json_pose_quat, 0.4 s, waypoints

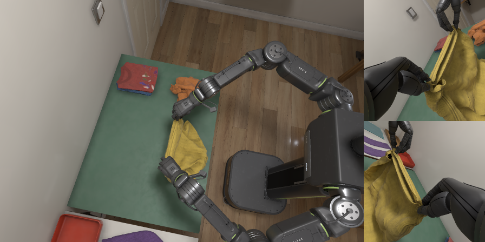R 675 -58 243, 19 16 -97, 74 62 24, 1, tips 10 32 105, 14 45 106, 4 46 107, -11 39 103, -23 40 92. L 676 147 243, 19 -16 -97, -74 63 -25, 0, tips 11 -37 104, 20 -47 106, 3 -49 105, -10 -39 101, -24 -42 91. Base. Camera 653 303 1155, 1 -36 -93, -98 -19 7
{"right": {"position": [0.675, -0.058, 0.243], "rotation": [0.052, 0.420, 0.899, 0.112], "gripper": 0.001, "thumb": [0.010, 0.032, 0.105], "index": [0.014, 0.045, 0.106], "middle": [0.004, 0.046, 0.107], "ring": [-0.011, 0.039, 0.103], "little": [-0.023, 0.040, 0.092]}, "left": {"position": [0.676, 0.147, 0.243], "rotation": [0.052, -0.417, 0.900, -0.112], "gripper": 0.000, "thumb": [0.011, -0.037, 0.104], "index": [0.020, -0.047, 0.106], "middle": [0.003, -0.049, 0.105], "ring": [-0.010, -0.039, 0.101], "little": [-0.024, -0.042, 0.091]}, "base": [0.000, 0.000, 0.000]}

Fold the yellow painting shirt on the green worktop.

{"right": {"position": [0.659, -0.061, 0.243], "rotation": [0.055, 0.421, 0.898, 0.113], "gripper": 0.000, "thumb": [0.015, 0.055, 0.096], "index": [0.017, 0.031, 0.100], "middle": [0.004, 0.037, 0.103], "ring": [-0.011, 0.038, 0.102], "little": [-0.023, 0.041, 0.092]}, "left": {"position": [0.660, 0.144, 0.243], "rotation": [0.052, -0.417, 0.900, -0.114], "thumb": [0.015, -0.053, 0.097], "index": [0.017, -0.034, 0.101], "middle": [0.003, -0.045, 0.103]}, "base": [0.013, 0.002, -0.002]}
